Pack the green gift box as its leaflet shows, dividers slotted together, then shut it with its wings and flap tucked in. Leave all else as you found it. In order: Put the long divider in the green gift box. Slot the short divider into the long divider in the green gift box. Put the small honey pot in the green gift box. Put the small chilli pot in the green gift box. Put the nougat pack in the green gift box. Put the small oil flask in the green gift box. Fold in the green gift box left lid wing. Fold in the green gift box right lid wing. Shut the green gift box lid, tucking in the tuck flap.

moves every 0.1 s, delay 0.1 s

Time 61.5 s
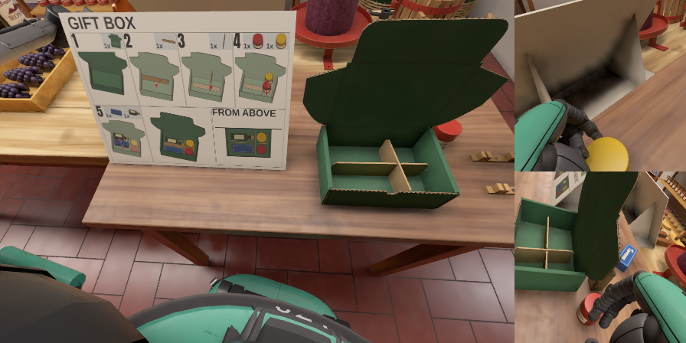C559 R621577322490598485417500555017t515531624i524563625m506563625r490540566l478539560e620537242 L430603390545586477455500411031t515486625i515422625m506456574r490460566l479461560e400541299 E517551

L500488503t501482497i502521496m500500497r500500497
L501481505t502479496i503522495m500500497r500500497l500500497
L500475505t502477496i503522495m500500497r500500497
L500473503m500500497r500500497l501500498e499487501
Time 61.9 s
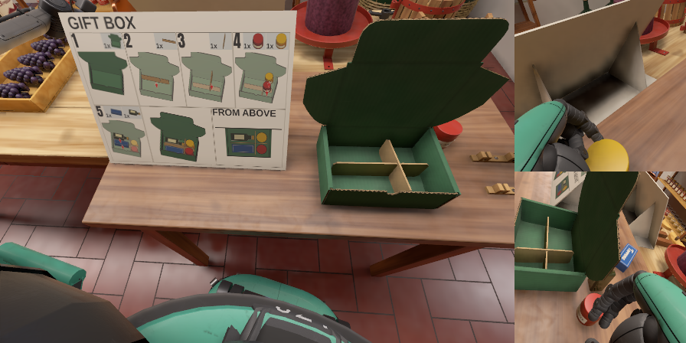C559 R621577322490598485417500555017t515531624i524563625m506563625r490540566l478539560e620537241 L431597391545586477455500411029t515484624i516425625m506456571r490460563l479461557e400539300 E517551

L500476501m500500497r500500497l501499498
L500485500m500500497r500500497l501499498
Lm500500497l500500498
Lm500500497r500499497l500500498
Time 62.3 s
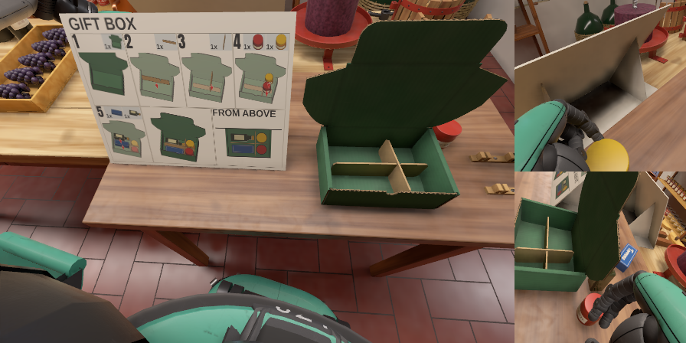C559 R621577322490598485417500555017t515531624i524563625m506563625r490540566l478539560e620537242 L431590392545587477455500411029t515484624i516425625m506456567r490460560l479460554e399536300 E517551

hold
L500496499m500499497l500499498
L500483499
L500469499r499499499
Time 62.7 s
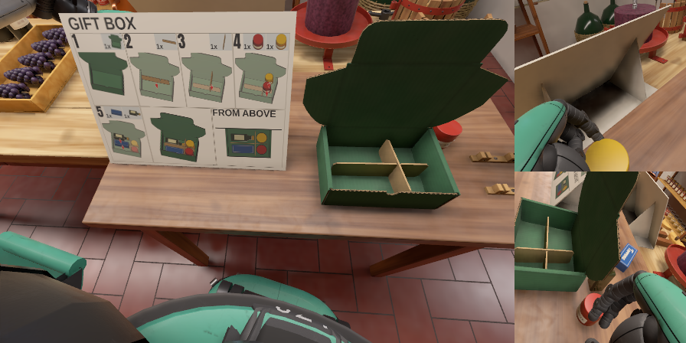C559 R621577322490598485417500555017t515531624i524563625m506563625r490540566l478539560e620537241 L431589392545586477455500411029t515484624i516425625m506456564r491459557l479459552e399535300 E517551

L504456497
L510449493
L517448488500497500500t503478495r500498499l500499499
L523451484500493500500
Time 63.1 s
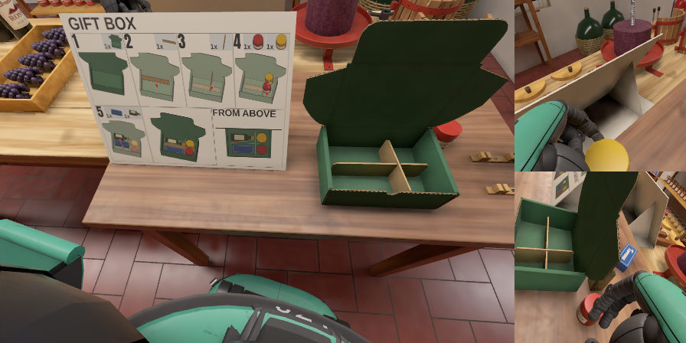C559 R621577322490598485417500555017t515531624i524563625m506563625r490540566l478539560e620537242 L433570390545587478456500410029t515484624i516425625m506455563r490458556l479459551e396530297 E517551

L527454482500493499500
L529456481500494499500e489489487
L530457480499494500500e492488489
L530456480499494500500
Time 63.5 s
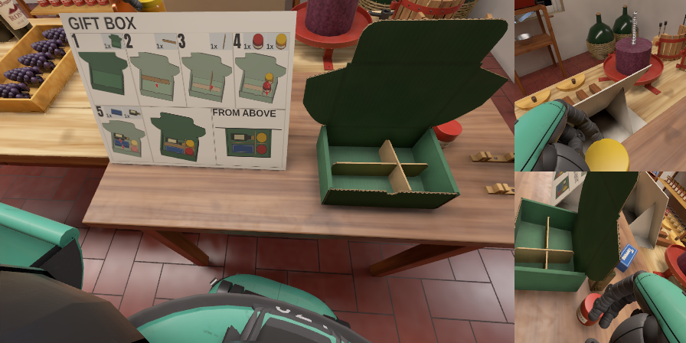C559 R621577322490598485417500555017t515531624i524563625m506563625r490540566l478539560e620537242 L445550382547587483465500406029t515484624i516425625m506455563r490457556l478458550e390525289 E517551

L530456480500494499500
L530458480500494499500
L532460478499494500500
L534464475499494500500
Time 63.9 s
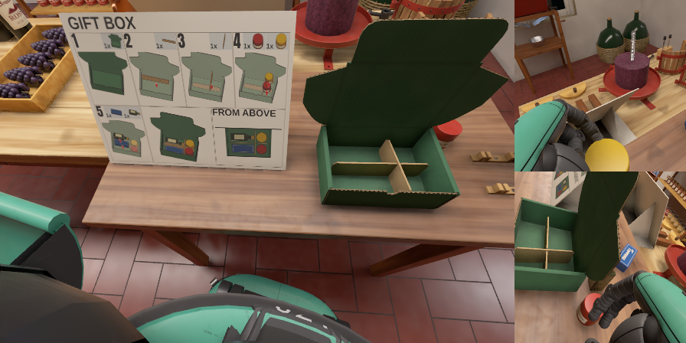C559 R621577322490598485417500555017t515531624i524563625m506563625r490540566l478539560e620537242 L458532374549586488475500403029t515484624i516425625m506455563r490457556l478458550e388521287 E517551

L537470472500494500500
L540479469500493500500
L541490465499494499500e503491501
L541500464499495499500
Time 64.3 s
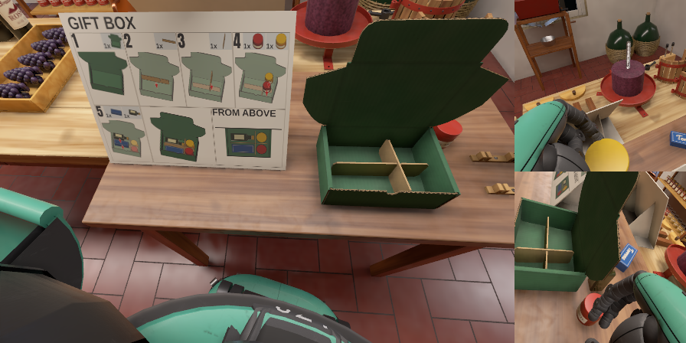C559 R621577322490598485417500555017t515531624i524563625m506563625r490540566l478539560e620537242 L475521361549587493485500401029t515484624i516425625m506455563r490457556l478458550e390518288 E517551

L540509464500495500500
L539515464500495500500
L538518464499495500500
L537520464499495500500
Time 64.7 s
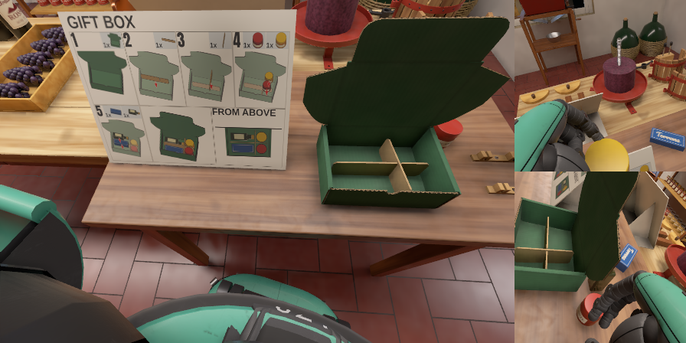C559 R621577322490598485417500555017t515531624i524563625m506563625r490540566l478539560e620537241 L492526346550587497493500400029t515484624i516425625m506455563r490457556l478458550e391515290 E517551

L537522465499495500500e516489514
L538523467499494499500e521486517
L538524468500493499500e530484521
L537527469500491500500t503478496i501522495
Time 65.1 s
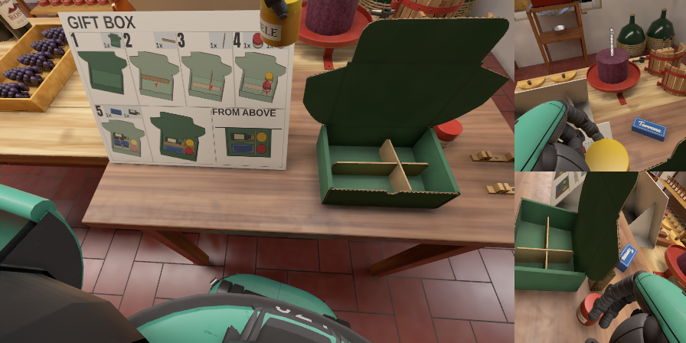C559 R621577322490598485417500555017t515531624i524563625m506563625r490540566l478539560e620537241 L508536331550586501501500400029t515484624i516425625m506455563r490457556l478458550e398511296 E517551

L537530472499487500500
L537533475499484500500
L537534480499482500500e569487525
L536534484499482500500e575492518
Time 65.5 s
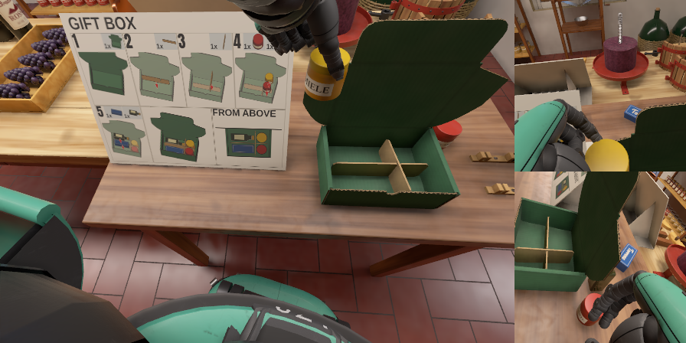C559 R621577322490598485417500555017t515531624i524563625m506563625r490540566l478539560e620537242 L524550320549587510521500402029t517484624i514425625m506455563r490457556l478458550e419505308 E517551

L537532488500482500500
L540530490500484499500
L544528493500489500500
L547525497500493500500e561512495
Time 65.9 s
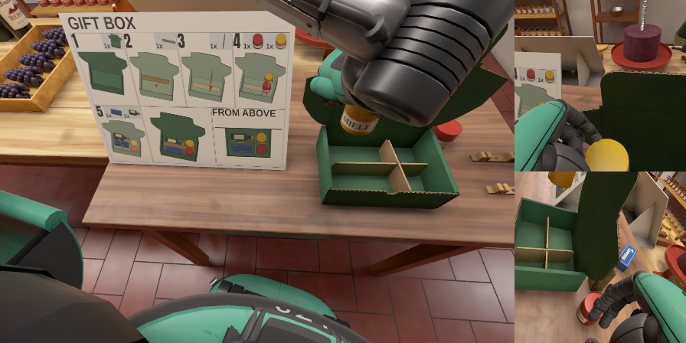C559 R621577322490598485417500555017t515531624i524563625m506563625r490540566l478539560e620537242 L540564316545587522545500411029t517484624i514425625m506455563r490457556l478458550e451504314 E517551

L549523500500495500500t500478495i504522495
L550520502500496499500
L549518504500494499500e546532488
L545518507500492499500e542544487
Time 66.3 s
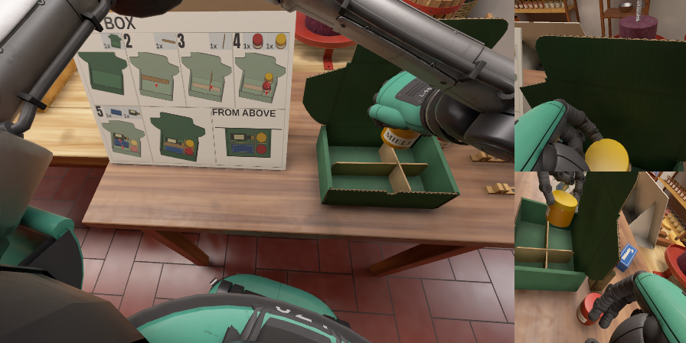C559 R621577322490598485417500555017t515531624i524563625m506563625r490540566l478539560e620537242 L562574317543587526552500415029t515484624i515425625m506455563r490457556l478458550e476511311 E517551

L537517511500489500500e538544483
L529514513500487500500e533537480
L516507509500491499500
L504502503
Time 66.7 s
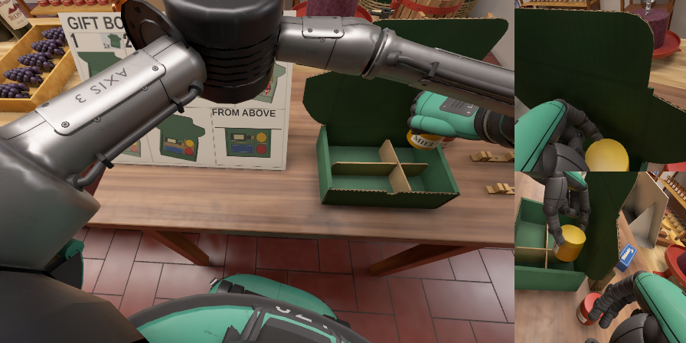C559 R621577322490598485417500555017t515531624i524563625m506563625r490540566l478539560e620537241 L577581321537587532566500425029t515484624i515425625m506455563r490457556l478458550e493528303 E517551

hold
hold
hold
hold
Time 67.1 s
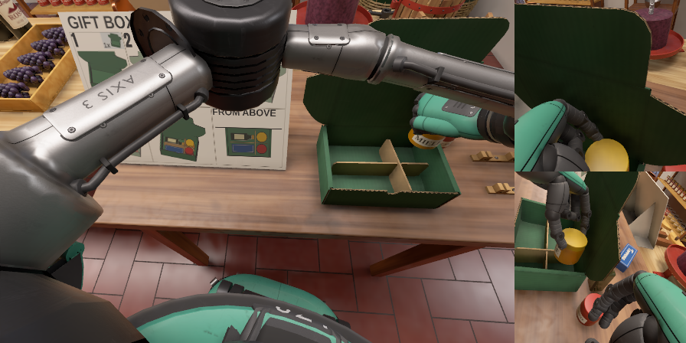C559 R621577322490598485417500555017t515531624i524563625m506563625r490540566l478539560e620537241 L577581321538586533566500425029t515484624i515425625m506455563r490457556l478458550e494530302 E517551

L498508500e498511501
L496518499500499500500e498522500
L497528499e499530498
L499532500e499533495
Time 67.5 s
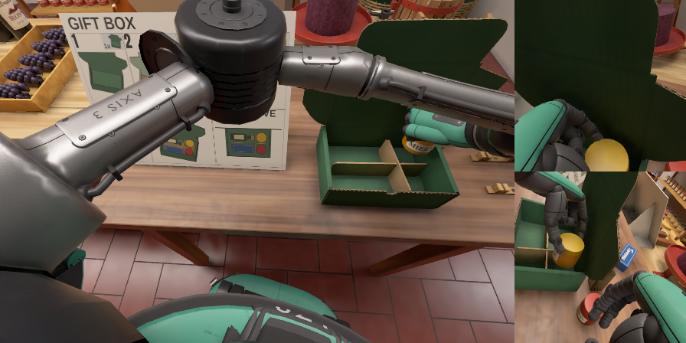C559 R621577322490598485417500555017t515531624i524563625m506563625r490540566l478539560e620537242 L576586321537587533567500426029t515484624i515425625m506455563r490457556l478458550e494535302 E517551

L500529500e499530494
L499523499e499523494
L499518499e499518495
L499513500e499513497
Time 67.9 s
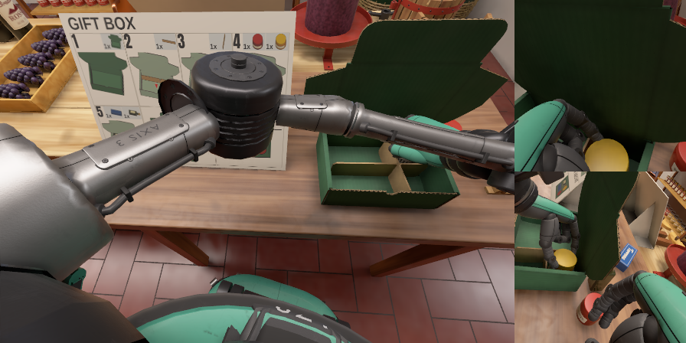C559 R621577322490598485417500555017t515531624i524563625m506563625r490540566l478539560e620537242 L576599321537587533567500426029t515484624i515425625m506455563r490457556l478458550e493547300 E517551

L500507499e500507498
hold
L500499500
hold
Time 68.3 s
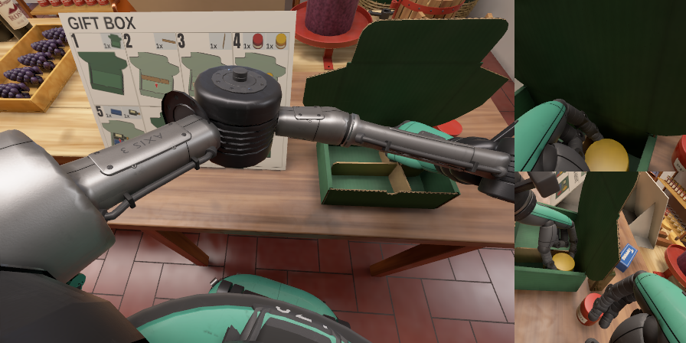C559 R621577322490598485417500555017t515531624i524563625m506563625r490540566l478539560e620537242 L576601321538586533567500426029t515484624i515425625m506455563r490457556l478458550e493551299 E517551

hold
Rt500495502i499506502m499497498
Rt500482503i498520503m499486486
Rt500469501i497531501m499480468
Rt501466498i494532497m500487462
Rt500475496i494522495m501497470
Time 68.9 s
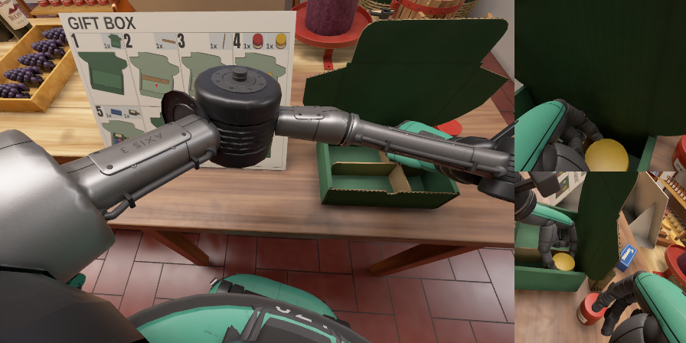C559 R621577322490598485417500555038t514513627i522584628m505548607r490540566l478539560e620537242 L576601321538586533567500426029t515484624i515425625m506455563r490457556l478458550e493551299 E517551

Ri495510497m501500484
Rt500495499m500500492 Lt503478496
Ri499501500
Rm500500498
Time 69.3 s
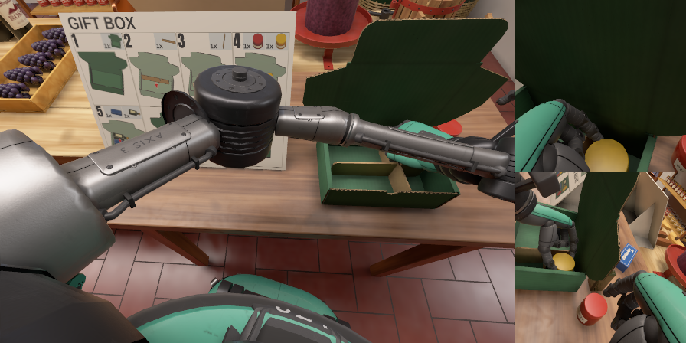C559 R621577322490598485417500555072t515488623i516606624m506544576r490540566l478539560e620537242 L576601321538586533567500426029t515484624i515425625m506455563r490457556l478458550e493551299 E517551

R499498500500501500500t500503501i499498501 Lt502483498i502517497
R497491502500506500500t500508501i499493501 Lt500494499i500506499
R494486505500512500500t500513501i500488501 L500498500t499500500i500499500e499505499
R489494508500515501500t500513500i500487500e505496489 Lt500501500i500499500
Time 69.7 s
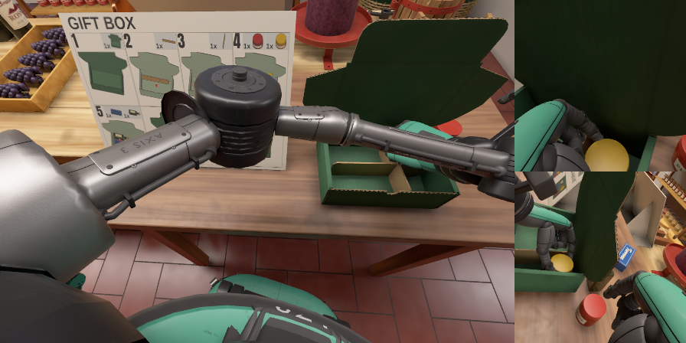C559 R621576323490598486419500558066t515492624i515602625m506544574r490540566l478539560e621537241 L576601321538586533567500426030t516485624i515425625m506455563r490457556l478458550e493551299 E517551

R485508511500516501500t500503501i500496501 L499497499t500501500i500498500
R486515512500517501500t501517500i501483500m500500498r500500498l501500498 L499489500t500502500i500498500
R487518511500517501500t500507500i500494500m501500500r500501500l501500500 L498481499500501501500t500504500i500496500
R487520511500517500500t501518499i501484499m500500498r500501499l500500499 L488480494498505502500t500503500m500501503r500501502l500501501
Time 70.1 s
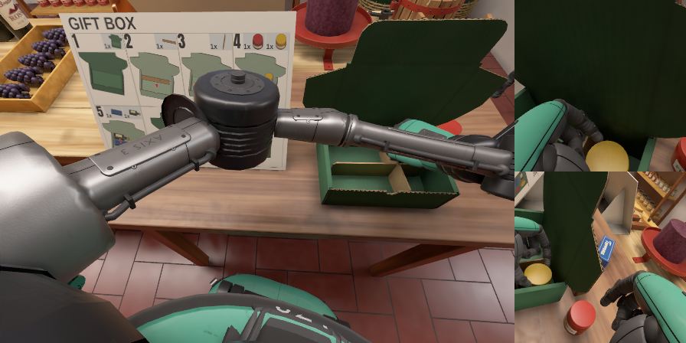C559 R615577327486598488435500576046t515505625i515587626m506544574r490540565l479539559e622537236 L576599321538586533567500426033t515487624i515422625m506455563r490457556l478458550e493551299 E517551

R485523512500517500500t500495499i500506499m500500501r500500501l500500501 L477483487497510503500t500501500m500500506r500504504l501502505
R483527513500516501500t500492500i500508500 L469486483496513504500m500500506r500501505l500501504
R483529513500516501500 L466488482495515505500t500499500m500500506r500501503l501502504e466495521
R485526512500514500500 L465489482495516506500m500501505r500499504l500501504e465493520
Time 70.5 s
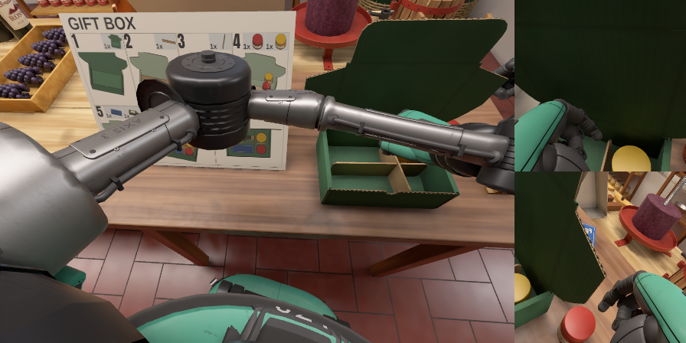C559 R609587333482598491456500590039t515510625i515584625m506544574r490540565l479539559e623540234 L568591316538589525557499418037t515489624i515419625m506456568r490459560l478460554e483550306 E517551

R488521509500511500500 L465489483495516506500m500501504l501501504e465494517
R493513505500506500500i500501500 L465489486495516506500r500499503l500500503e464494514
L466488490495516505500m500500501r500500502e462485514
L464488494495516505500e459473514
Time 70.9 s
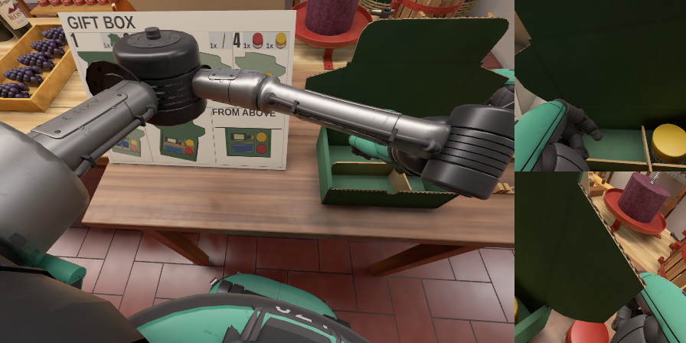C559 R604596337480598493471501596045t515505625i515588626m506544574r490540566l479539560e622543234 L553587308535593510536497407036t515489624i515419625m506457574r490459564l479461559e468547313 E517551

L462488496495516506500r500501501e456473511
L461487499494516506500e452481506
L460487502494516506500r500501501e450488501
L460487505495516506500e448490497
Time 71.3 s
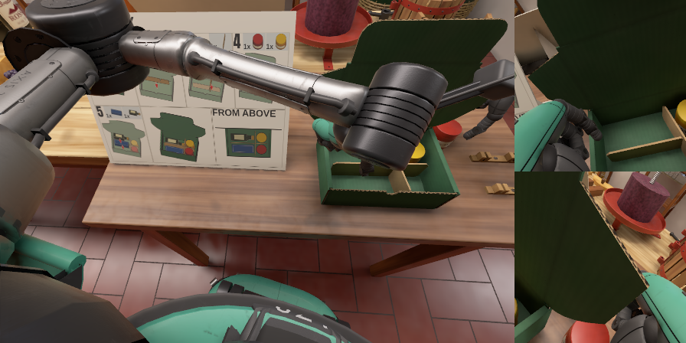C559 R604596337480598494471500596046t515505625i515588626m506544574r490540566l479539560e622543234 L537582306528596496514492401036t515488624i515419625m506457574r490459565l478461559e449537318 E517551

L461487506495515505500e448490493
L466489506495513505500
L473491506496511504500
L485494504498507502500
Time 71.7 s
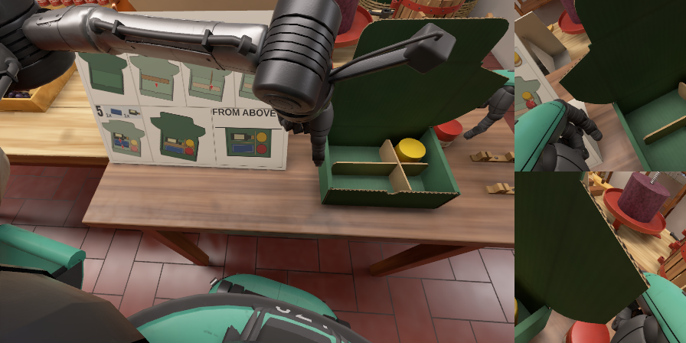C559 R604596337480598494471500596046t515505625i515588626m506544574r490540566l479539560e622543234 L520576308519597484493485401036t515488624i515419625m506457574r490460566l478461559e428533316 E517551

L495498501
hold
hold
R501505501t500503500i500497500
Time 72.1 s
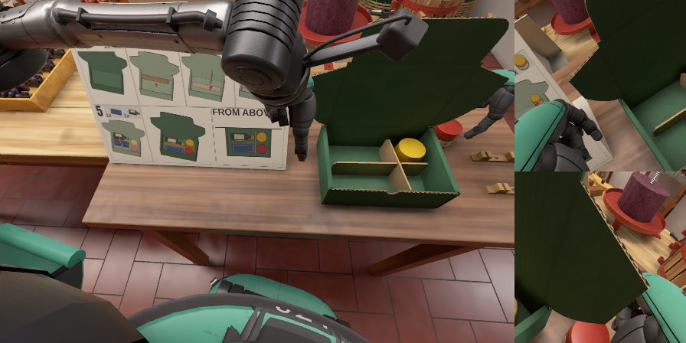C559 R604596337480598494471500596046t515505625i515588626m506544574r490540566l479539560e622543234 L516575309516597481487483402036t515488624i515419625m506457574r490460566l478461559e422532314 E517551

R502511501t500506500i500493500m500500499l500500499
R501513501t500499500i500499500m500500501l501500500
R501510500t500502500i500497500m500499500l501500500
R500505500t500499500i500502500m500500501l500500501
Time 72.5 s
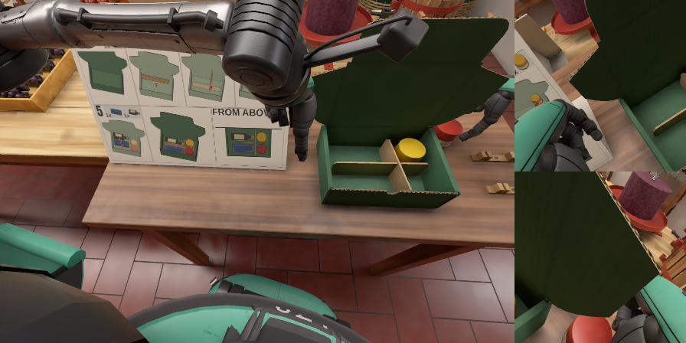C559 R604600337480598493471500596040t515509625i515584626m506544574r490540566l479539559e622544235 L516575309516597481487483402036t515488624i515419625m506457574r490460566l478461559e422532314 E517551

R500501500
hold
hold
R500501499t500501500i500498500
R500502499t500503500i500496500
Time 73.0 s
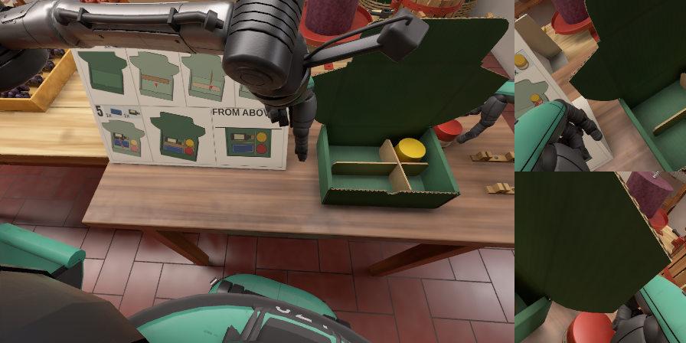C559 R605601337480598494471500596042t515508625i515586626m506544575r490540566l479539560e622545235 L516575309516597481487483402036t515488624i515419625m506457574r490460566l478461559e422532314 E517551

R500501500
Ri500496500
Rt500502500i500496500
Rt500503500i500495500
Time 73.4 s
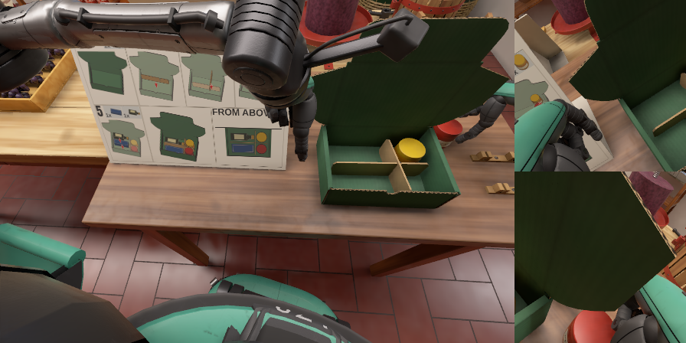C559 R605602337480598494471500596037t515511625i515581626m506544575r490540566l479539560e621545235 L516575309516597481487483402036t515488624i515419625m506457574r490460566l478461559e422532314 E517551

Ri500495500
Rt500503500i500494500
Rt500504500i500499500
R500497499t500503499i500495499m500500499l500500499
R501493497t500511498i501487497m500500497r500500498l500500498
R503489494t501519497i502479496r500500497l501500497
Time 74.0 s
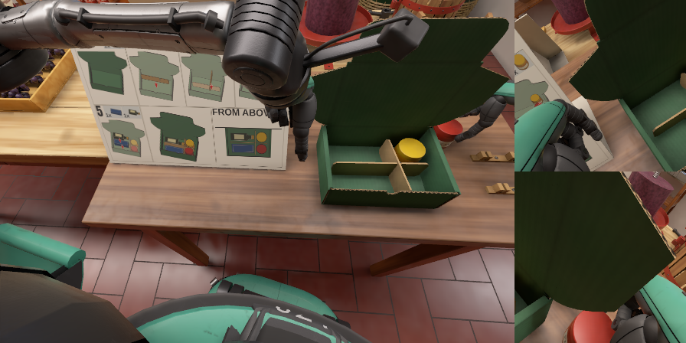C559 R605602337480598493471501596032t515514625i515577626m506544575r490540566l479539560e622545235 L516575309516597481487483402036t515488624i515419625m506457574r490460566l478461559e422532314 E517551

R511487480t502522496i503479495m500500497r500500497e508488479
R518488464t502524496i503478495m500500497r500500497l501501497
R524489454m500500497r500500497
R524489450m500500497r500500497l500500498
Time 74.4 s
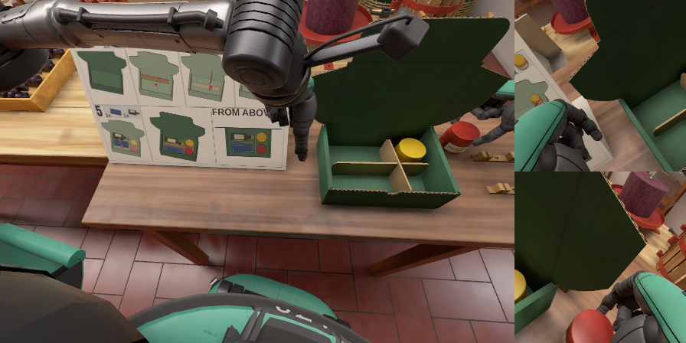C559 R609597329481598494471500596029t515515624i516574625m506544570r490540562l479539556e625541226 L516575309516597481487483402036t515488624i515419625m506457574r490460566l478461559e422532313 E517552

R522487449m500500497r500500497l500500498
R516485451
R499479457499497501500m500500497r500501498l500501498
R480473466499493501500
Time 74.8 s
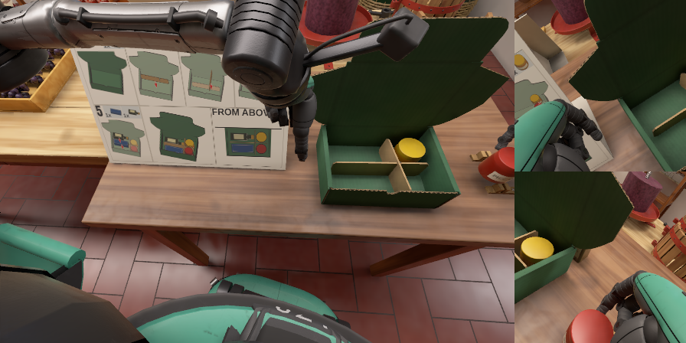C559 R618592308481598494471500596029t515515624i516574625m506544567r490540559l479540554e626534206 L516575309516597481487483402036t515488624i515419625m506457574r490460566l478461559e422532314 E517551

R464473482499490501500t503523496m500500497r499501498l500501498
R454474498500489500500
R448478508500488500500
R448481511499489501500m500501499r500502499l500501499
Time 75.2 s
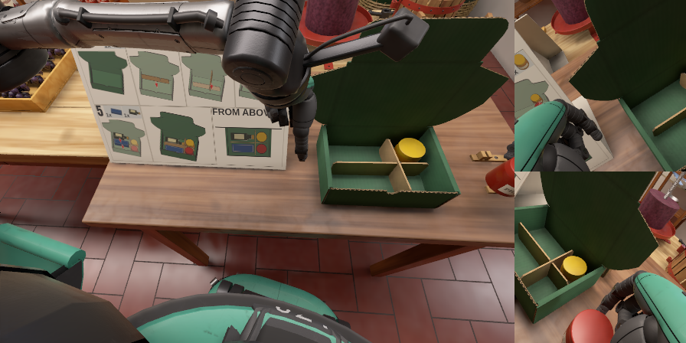C559 R605581299482598492459500591029t515515624i516574625m506544563r490541557l478541552e625530199 L516575309516597481487483402036t515488624i515419625m506457574r490460566l478461559e422532314 E517551

R448487512499490501500
R450495511500491500500
R464508508
R480517504500498501500e500503510
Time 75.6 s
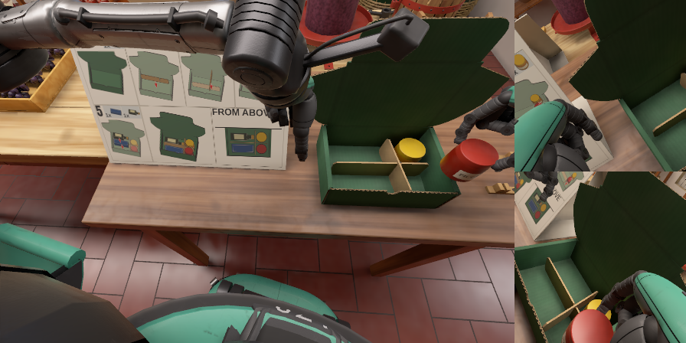C559 R582576304483598488446501584030t515515624i516574625m506545563r490543556l478542551e627534210 L516575309516597481487483402036t515488624i515419625m506457574r490460566l478461559e422532314 E517551

R492513501
R498504500
hold
hold
